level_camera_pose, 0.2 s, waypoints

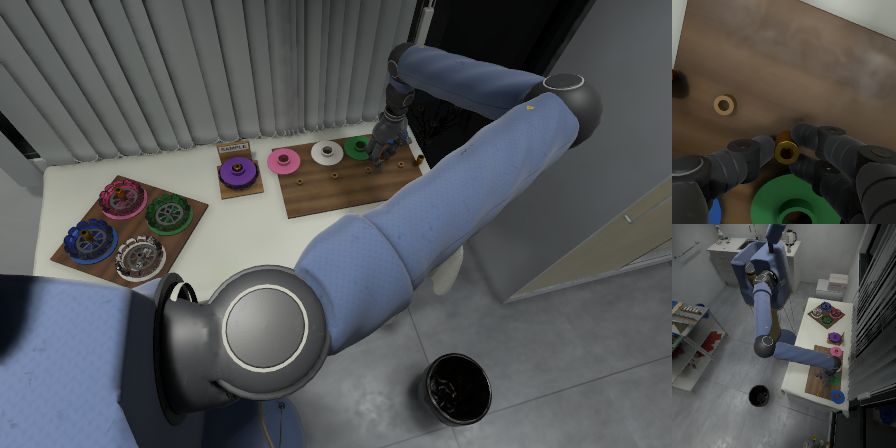R 219 950 825, 0 100 0, -85 0 -52, 12, tips 0 -19 177, 15 16 179, -15 16 179. Base. Camera 1908, 6 86 51, 100 -7 0
R555738456500600500415500448012t500500500i500500500m500500500 B500500500

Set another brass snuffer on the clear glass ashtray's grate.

R555738456500600500415500448000t500510496i500495497m500496498
